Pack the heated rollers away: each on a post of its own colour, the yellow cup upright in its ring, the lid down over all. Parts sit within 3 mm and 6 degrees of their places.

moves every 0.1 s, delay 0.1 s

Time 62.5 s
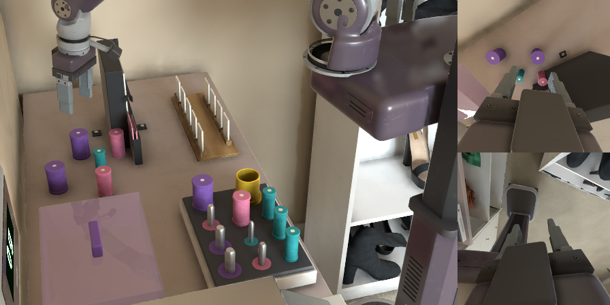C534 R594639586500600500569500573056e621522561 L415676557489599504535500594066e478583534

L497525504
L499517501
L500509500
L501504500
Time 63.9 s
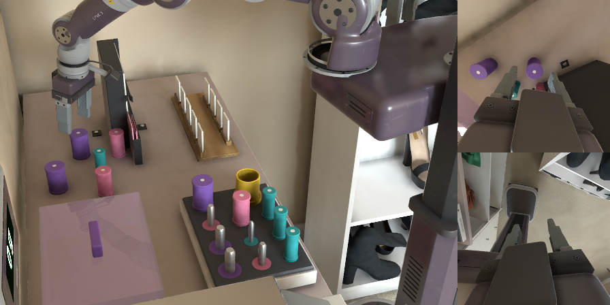C534 R594639586500600500569500573056e621522561 L412688559487599505536500593066e476597535

L503508500
L504518501
L503523501
L502522501
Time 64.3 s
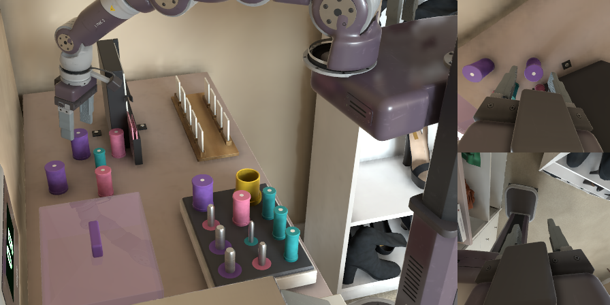C534 R594639586500600500569500573056e621522561 L413694560488599505536500593066e476600535

L502516501
L501508500
L501503499
hold
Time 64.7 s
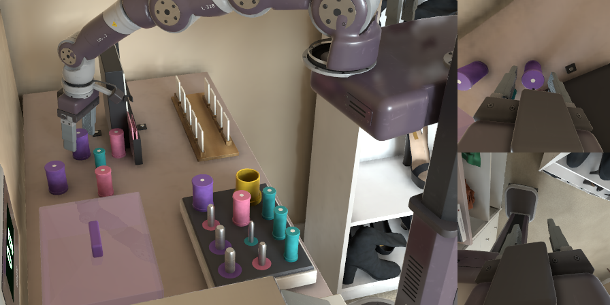C534 R594639586500600500569500573056e621522561 L413701560488599505536500593066e477608536

hold
L502499500500500501460
L502499500500500501460
L501498500500500500460
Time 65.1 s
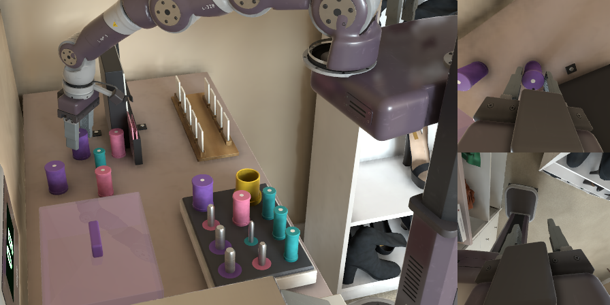C534 R594639586500600500569500573056e621522561 L413701560487599505536500593041e477608536

L501498499500500500490
L501497499500500500490
L501493500500500500490
L502486500
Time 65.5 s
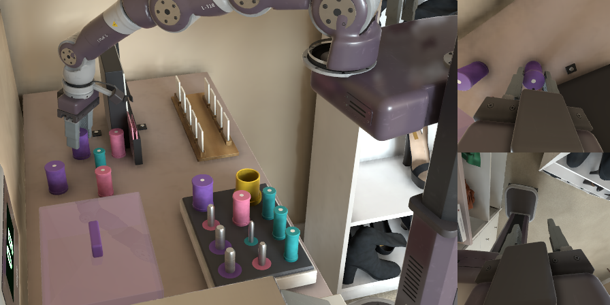C534 R594639586500600500569500573056e621522561 L413700560487599505536500593041e477608536

L502473498
L503462496500499500500
L508457488500498500500
L514458478500497499500
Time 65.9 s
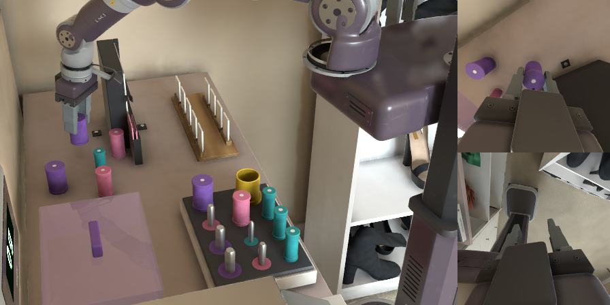C534 R594639586500600500569500573056e621522561 L414688559486599505535500594041e477596535

L519469467500495499500
L523481458500493499500
L526490453500492499500
L527495452499491499500
